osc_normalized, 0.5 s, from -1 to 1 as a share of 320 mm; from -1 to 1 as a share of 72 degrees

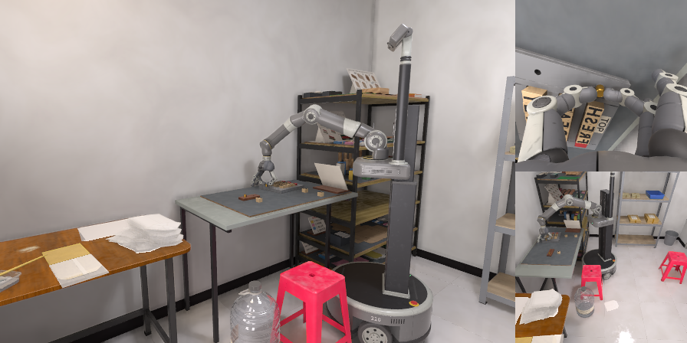R 753 -76 43, 3 0 -100, 98 -18 3, 9, tips 0 -19 157, 30 94 176, 0 14 159, -30 95 177. Base. Camera 27 1887 491, 37 -91 -17, -93 -37 -1

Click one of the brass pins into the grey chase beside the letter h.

[0.003, 0.001, 0.025, 0.000, 0.000, 0.000, 0.77, 0.000, -0.065, 0.026, 0.000, 0.000, 0.000, 0.000, 0.091, 0.047, 0.000, 0.000, 0.000, 0.000, 0.000, 0.000]
